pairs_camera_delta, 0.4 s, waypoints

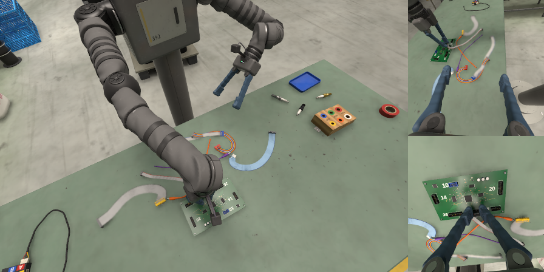R 1 207 648, 3 50 87, -87 44 -23, 16. L 86 -143 738, -50 83 25, -46 -50 74, 124. Camera 692, -9 -56 -83

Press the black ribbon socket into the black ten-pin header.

R: position x=-2 y=-1 z=+9 rotation rx=+0.1 ry=+0.1 rz=+0.0 grip=-6 | L: position x=+0 y=+0 z=+0
